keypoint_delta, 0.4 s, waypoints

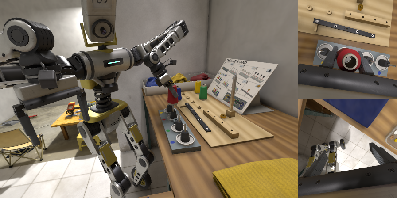R -233 170 305, 0 100 0, -61 0 -79, 110. L 110 239 681, 50 87 4, 8 0 -100, 49. Base. Camera 1208, -3 35 93, 100 9 0

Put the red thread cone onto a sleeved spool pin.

R500500500 L499528499500500511502500491 B500500500
